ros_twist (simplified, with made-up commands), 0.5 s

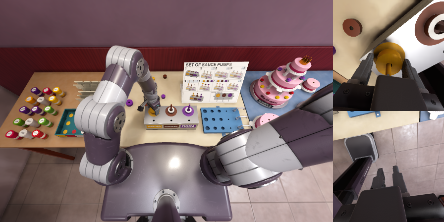R 139 -414 318, 0 0 -100, 0 -100 0, 21. L 414 82 136, 0 0 -100, -75 -66 0, 64. Base. Head 0 62. Camera 6 -1 884, 47 0 -88, 0 -100 0

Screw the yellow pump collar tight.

right_twist: {linear: {x: 0.000, y: 0.000, z: 0.000}, angular: {x: 0.00, y: 0.00, z: 0.00}}
right_gripper: {position: 0.021}
left_twist: {linear: {x: -0.001, y: -0.001, z: 0.000}, angular: {x: 0.01, y: 0.02, z: 2.02}}
left_gripper: {position: 0.064}
cmd_vel: {linear: {x: 0.000, y: 0.000}, angular: {z: 0.000}}
head: {pan: 0.00, tilt: 0.00}
